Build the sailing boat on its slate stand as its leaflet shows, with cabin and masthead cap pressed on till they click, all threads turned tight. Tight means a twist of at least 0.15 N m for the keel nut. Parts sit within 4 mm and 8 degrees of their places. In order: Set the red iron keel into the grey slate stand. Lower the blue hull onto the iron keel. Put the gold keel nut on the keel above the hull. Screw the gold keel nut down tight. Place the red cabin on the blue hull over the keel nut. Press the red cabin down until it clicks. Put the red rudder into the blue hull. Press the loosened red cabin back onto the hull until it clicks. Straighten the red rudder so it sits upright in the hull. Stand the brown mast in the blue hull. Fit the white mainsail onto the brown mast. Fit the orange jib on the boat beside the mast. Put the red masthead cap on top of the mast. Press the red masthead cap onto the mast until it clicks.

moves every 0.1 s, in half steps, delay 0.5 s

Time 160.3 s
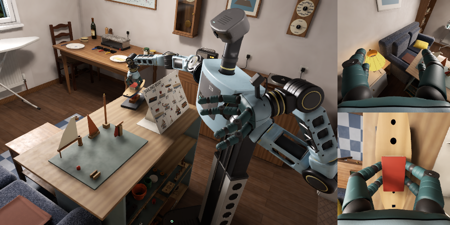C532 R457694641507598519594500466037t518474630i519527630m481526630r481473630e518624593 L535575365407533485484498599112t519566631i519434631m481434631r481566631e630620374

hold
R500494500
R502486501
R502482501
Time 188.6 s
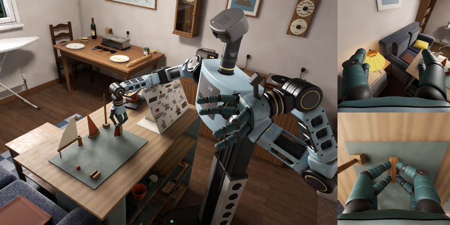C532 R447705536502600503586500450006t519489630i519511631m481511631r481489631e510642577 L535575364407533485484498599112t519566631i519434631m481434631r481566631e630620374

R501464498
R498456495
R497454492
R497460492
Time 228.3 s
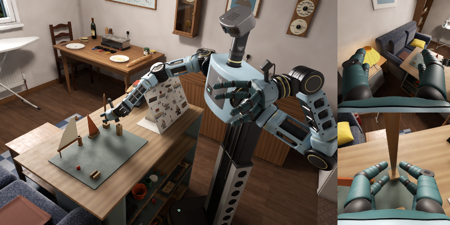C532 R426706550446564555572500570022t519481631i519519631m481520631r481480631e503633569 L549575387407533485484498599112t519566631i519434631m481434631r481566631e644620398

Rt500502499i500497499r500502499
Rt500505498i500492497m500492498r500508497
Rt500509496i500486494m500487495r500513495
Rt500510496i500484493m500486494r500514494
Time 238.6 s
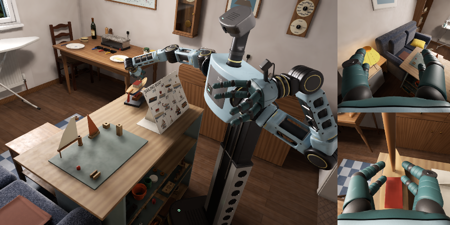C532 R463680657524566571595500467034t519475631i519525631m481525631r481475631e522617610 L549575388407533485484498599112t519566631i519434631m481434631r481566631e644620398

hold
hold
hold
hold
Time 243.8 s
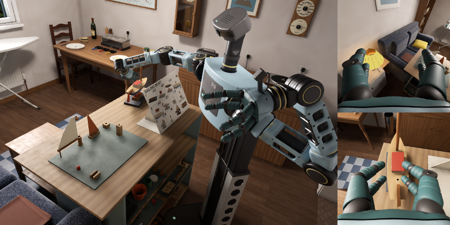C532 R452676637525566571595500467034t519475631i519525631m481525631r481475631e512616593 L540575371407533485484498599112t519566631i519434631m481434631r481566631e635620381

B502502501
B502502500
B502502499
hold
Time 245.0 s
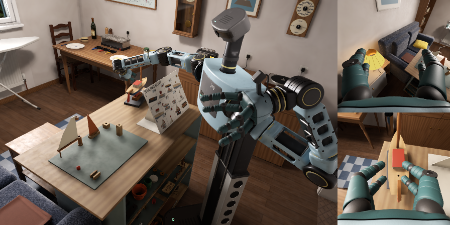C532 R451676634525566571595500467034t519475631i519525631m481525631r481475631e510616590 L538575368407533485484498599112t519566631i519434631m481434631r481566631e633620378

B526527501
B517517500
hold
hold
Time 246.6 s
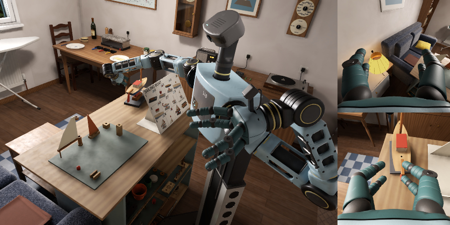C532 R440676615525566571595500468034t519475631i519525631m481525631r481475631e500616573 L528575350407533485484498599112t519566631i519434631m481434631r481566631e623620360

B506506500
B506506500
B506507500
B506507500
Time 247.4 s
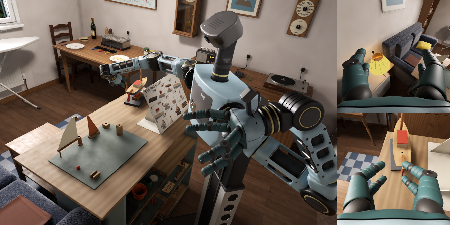C532 R437676610524566571595500468034t519475631i519525631m481525631r481475631e497616567 L525575345407533485483498599112t519566631i519434631m481434631r481566631e620620355

B508508500
B508508501
B508508500
B508508500
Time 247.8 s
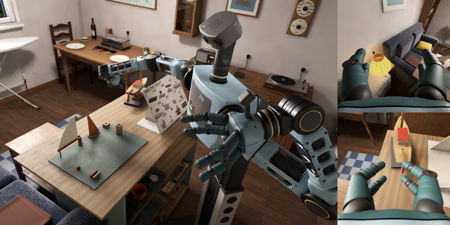C532 R435676606524566571595500468034t519475631i519525631m481525631r481475631e494616563 L523575341407533485483498599112t519566631i519434631m481434631r481566631e618620351

B508508500
B508508500
B508508500
B508508500
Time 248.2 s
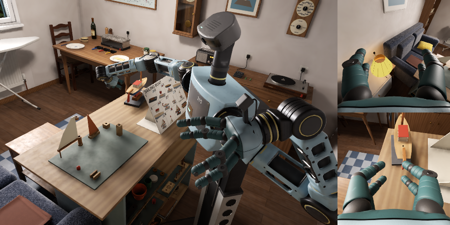C532 R433676603524566571595500468034t519475631i519525631m481525631r481475631e493616560 L521575337407533485483498599112t519566631i519434631m481434631r481566631e617620348

B508508500
B508508500
B508508500
B507508500
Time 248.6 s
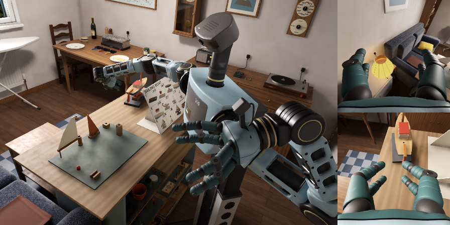C532 R430676598524566571595500468034t519475631i519525631m481525631r481475631e490616555 L519575333407533485483498599112t519566631i519434631m481434631r481566631e614620343

B507508500
B507507500
B507507500
B507507500
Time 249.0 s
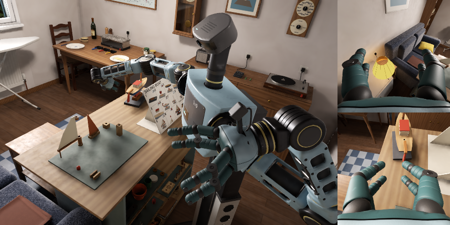C532 R428676594524566571595500468034t519475631i519525631m481525631r481475631e487616551 L516575329407533485483498599112t519566631i519434631m481434631r481566631e611620339

B507507501
B506506501
B506506500
B505505499
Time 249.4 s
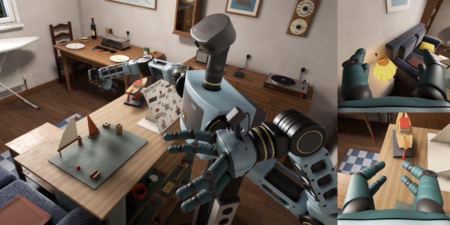C532 R426676590524566571595500468034t519475631i519525631m481525631r481475631e485616547 L514575325407533485483498599112t519566631i519434631m481434631r481566631e609620335

B505505500
B505505500
B505505500
B504504500
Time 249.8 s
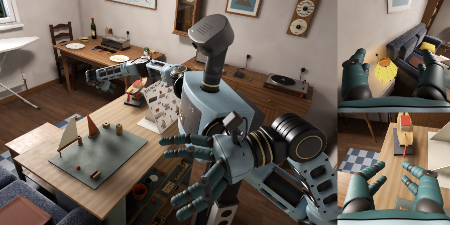C532 R424676587524566571595500468034t519475631i519525631m481525631r481475631e483616544 L512575321407533485483498599112t519566631i519434631m481434631r481566631e608620332

B503504501
B503503500
B503503500
hold
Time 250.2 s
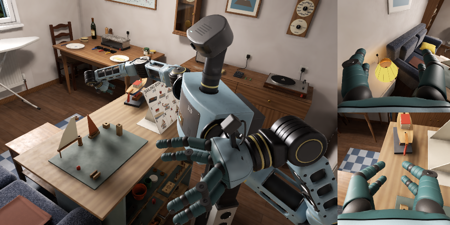C532 R423676584524566571595500468034t519475631i519525631m481525631r481475631e482616541 L511575319407533485483498599112t519566631i519434631m481434631r481566631e606620329

B502502500
hold
hold
B500501500
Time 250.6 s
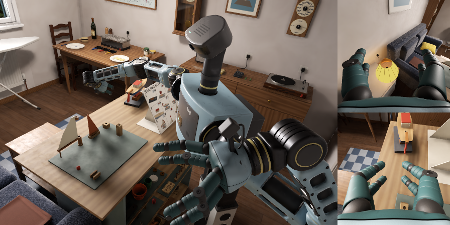C532 R422676582524566571595500468034t519475631i519525631m481525631r481475631e481616540 L510575317407533485483498599112t519566631i519434631m481434631r481566631e605620328

B504504500
B510510500
B514514500
B511511500
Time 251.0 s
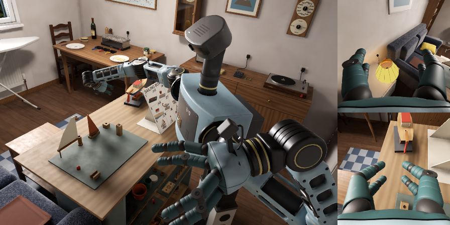C532 R421676582524566571595500468034t519475631i519525631m481525631r481475631e480616539 L510575317407533485483498599112t519566631i519434631m481434631r481566631e605620327

hold
hold
hold
hold
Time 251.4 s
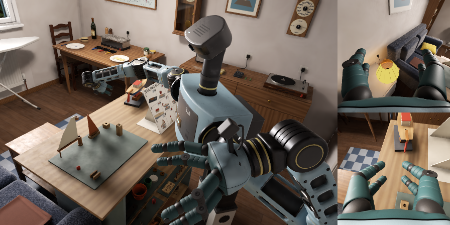C532 R419676579524566571595500468034t519475631i519525631m481525631r481475631e478616535 L508574314407532485483498599112t519566631i519434631m481434631r481566631e602620323

hold
hold
hold
hold
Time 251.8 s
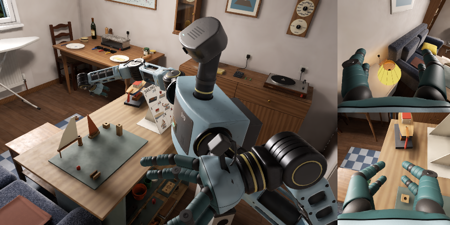C532 R418676576524566571595500468034t519475631i519525631m481525631r481475631e478616534 L507575311407533485483498599112t519566631i519434631m481434631r481566631e602620321

hold
hold
R497480492t500499500i500501500m500501500r500499500 L505498504
R481460476501500503500
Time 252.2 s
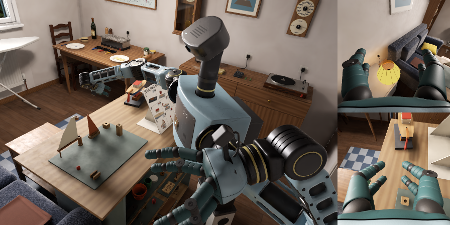C532 R418676576524566571595500468034t519475631i519525631m481525631r481475631e477616533 L506575311407533485483498599112t519566631i519434631m481434631r481566631e602620321

R461440449502498507500
R444428428503496510500
R434428409502496511500
R432432397504496512500
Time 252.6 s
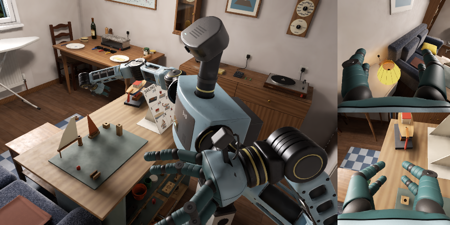C532 R418676576524566571595500468034t519475631i519525631m481525631r481475631e477616533 L507575311407533485483498599112t519566631i519434631m481434631r481566631e602620321

R431440388503496514500
R433446383503496514500
R435456377503496514500
R439464372503496514500
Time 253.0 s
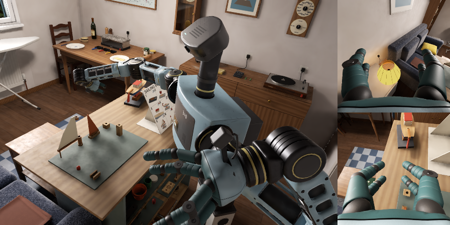C532 R410666566520566572595504469035t519474631i519526631m481526631r481474631e474614530 L506575311407533485483498599112t519566631i519434631m481434631r481566631e602620321

R442474369503496516500
R450484366503496516500
R458496362501496513500
R466508359501496513500
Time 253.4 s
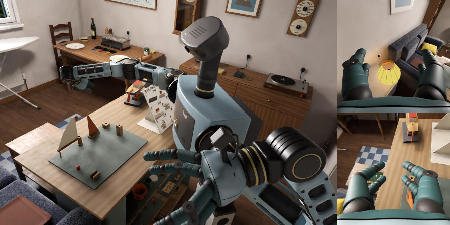C532 R398657548513566574595512472035t519474631i519526631m481526631r481474631e466612521 L506575311407533485483498599112t519566631i519434631m481434631r481566631e602620321

R476524360502496511500
R488538363501496509500
R502556370500498506500
R514570379
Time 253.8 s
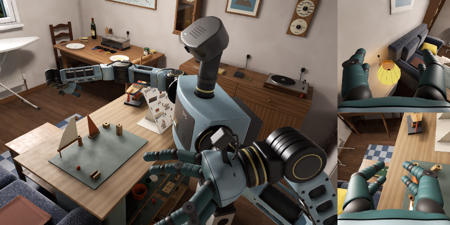C532 R389653526506566575594521474035t519474631i519526631m481526631r481474631e458612508 L506575311407533485483498599112t519566631i519434631m481434631r481566631e602620321

R526586397499500502500
R536594417
R535588451
R529572481
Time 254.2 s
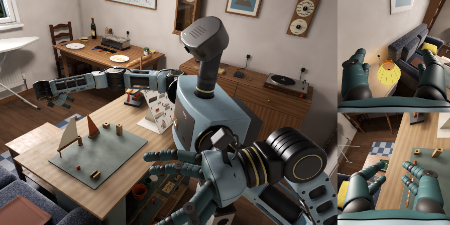C532 R386659503501565576594526476035t519474631i519526631m481526631r481474631e455615493 L506575311407533485483498599112t519566631i519434631m481434631r481566631e602620321

R517544500
R509522505
hold
hold
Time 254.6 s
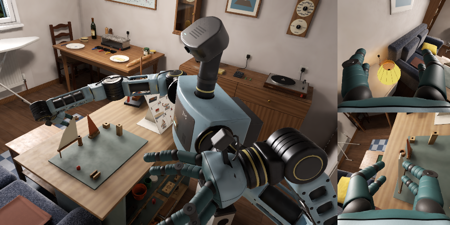C532 R390673487501565576593527476036t519474631i519526631m481526631r481474631e455622483 L507575311407533485483498599112t519566631i519434631m481434631r481566631e602620321

hold
hold
hold
R502498505
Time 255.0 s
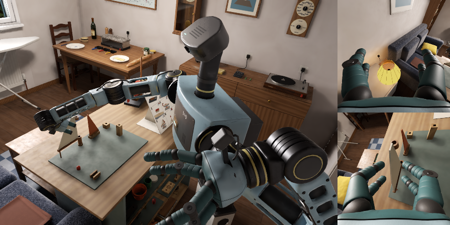C532 R392679487501566576593527476036t519474631i519526631m481526631r481474631e455624484 L507575311407533485483498599112t519566631i519434631m481434631r481566631e602620321

hold
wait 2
R503508514
R503520525t500505500i500494500m500495500r500505500
R504530536
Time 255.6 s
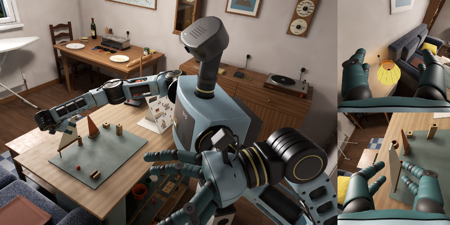C532 R392679487501566575593527476036t519474631i519526631m481526631r481474631e455624484 L507575311407533485483498599112t519566631i519434631m481434631r481566631e602620321

R504532540t500505500i500494500m500495500r500505500
R505532538t500505500i500495500m500495500r500505500
R504528536t500501500i500498500m500499500r500501500
R503526531t500505499i500492498m500492498r500508498
R503522527t500501500i500498500m500499500r500501500
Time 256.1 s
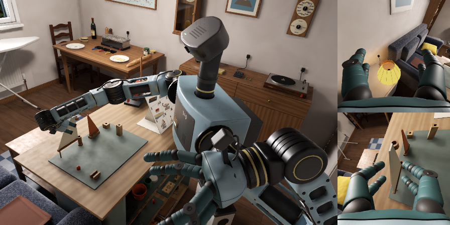C532 R392681490501566575593527476031t519477631i519523631m481524631r481476631e456625486 L507575311407533485483498599112t519566631i519434631m481434631r481566631e602620321

R503514520t500506498i500490497m500490497r500510497
R502506511t500499500i500501500m500501500r500499500
Rt500500501i500503501m500501501r500499501
Rt500502501i500498501m500499501r500502501
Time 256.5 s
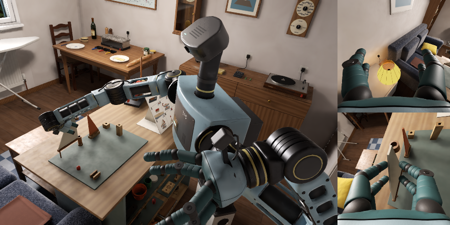C532 R392686495501566575593527476021t519481631i519518631m481519631r481481631e457627488 L507575311407533485483498599112t519566631i519434631m481434631r481566631e602620321

Ri500497501m500497501r500503501
Rt500505500i500496500m500496500r500504500
Rt500504500i500495500m500496500r500504500
Rt500504500i500495500m500496500r500505500
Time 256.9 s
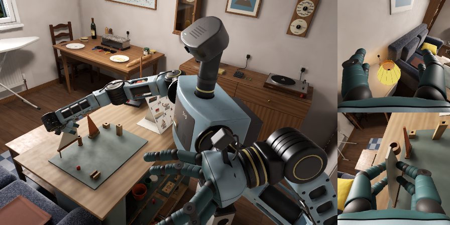C532 R392688498501566575593527476012t519484630i519513630m481514630r481486630e457628489 L507575311407533485483498599112t519566631i519434631m481434631r481566631e602620321

Rt500505500i500495500m500496500
Rt500499500i500501500m500496500r500500501
Rt500503498i500494497m500496498r500505498
Rt500509496i500485493m500487494r500514493
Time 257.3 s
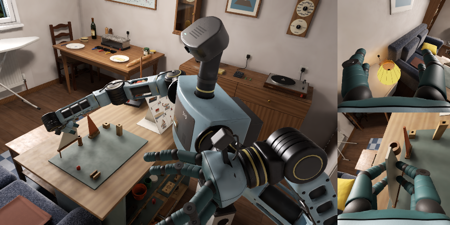C532 R392688498501566575593527476007t519488631i519511631m481512631r481488631e457628489 L507575311407533485483498599112t519566631i519434631m481434631r481566631e602620321

Rt500515493i500478488m500480489r500522488
Rt500515492i500477487m500479488r500523487
R501490503m500479488
R501482503
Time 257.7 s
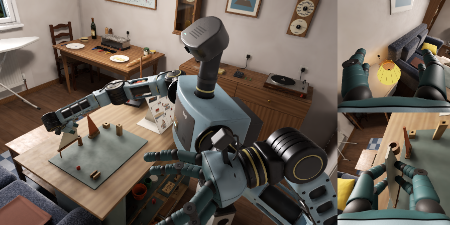C532 R392688498501566575593527476004t519489631i519509632m481509631r481490632e457628489 L507575311407533485483498599112t519566631i519434631m481434631r481566631e602620321

R501472503t500514493
R502466501
R504452501
R503442503
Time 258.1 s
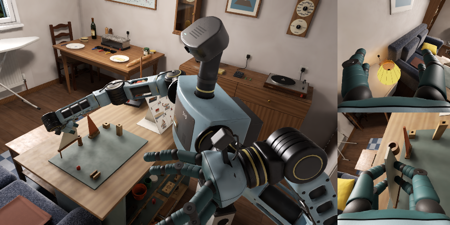C532 R392688498501566575593526476000t519491630i519507630m481508630r481492631e457628489 L507575311407533485483498599112t519566631i519434631m481434631r481566631e602620321

R501440503
R501446503
R502464501
R504480501
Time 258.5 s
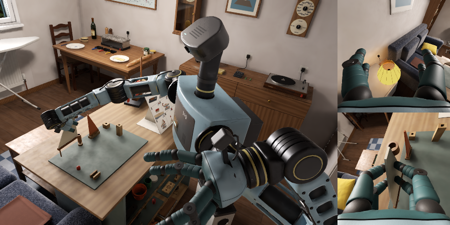C532 R392684498501566575593526476000t519491630i519507630m481508630r481492631e457625492 L507575311407533485483498599112t519566631i519434631m481434631r481566631e602620321

hold
hold
hold
R494484517500498500500
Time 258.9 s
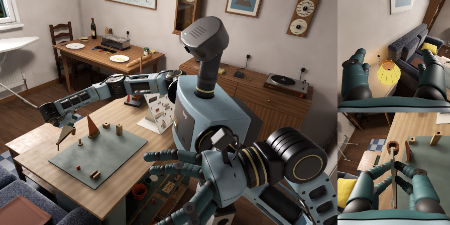C532 R392675498501566575593527476000t519492629i519507631m481508630r481494630e456622495 L507575311407533485483498599112t519566631i519434631m481434631r481566631e602620321

R487468536499496497500
R479442562500494496500
R479426584498492495500
R483412601498490493500
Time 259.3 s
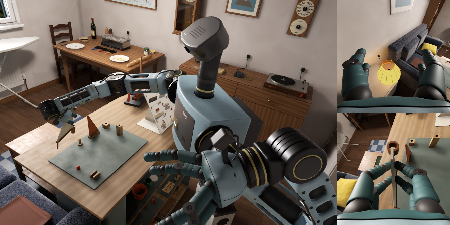C532 R392673498501566575593527476000t519492629i519507631m481508630r481494630e456621496 L507575311407533485483498599112t519566631i519434631m481434631r481566631e602620321

R491408610497490492500t500512494m500478487r500520489
R503406612497490492500
R511406613498490493500
R520408612498490493500
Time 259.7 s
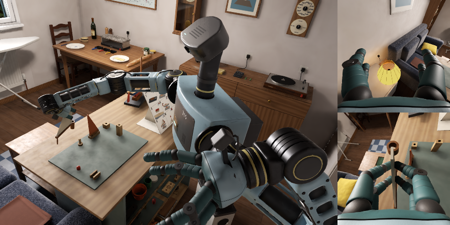C532 R389666506500566575594525478000t519492629i519507631m481508630r481494630e456617500 L506575311407533485483498599112t519566631i519434631m481434631r481566631e602620321

R526410612498490493500
R533412611498490493500
R539412611498490493500
R546414611500490494500
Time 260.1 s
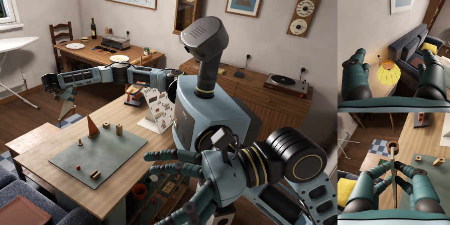C532 R388651524499568574597520483000t519492629i519507631m481508630r481493630e460610511 L507575311407533485483498599112t519566631i519434631m481434631r481566631e602620321

R553416610500490494500
R557420609500492494500
R562422607498492493500
R567424606500492494500
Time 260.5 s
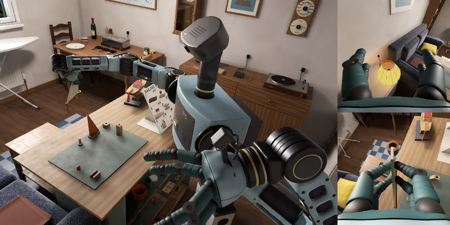C532 R392637542497569572598516489000t519493629i519507631m481508630r481494630e467605523 L506575311407533485483498599112t519566631i519434631m481434631r481566631e602620321

R570426603500492494500
R574428603500492494500
R578430600500494494500
R581432597500494494500
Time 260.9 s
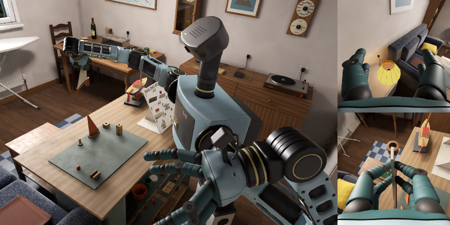C532 R401623560496569572599512494000t519493629i519507631m481508630r481494630e477601533 L507575311407533485483498599112t519566631i519434631m481434631r481566631e602620321

R581438592500494494500
R570450576
R555462557501496496500
R533478532
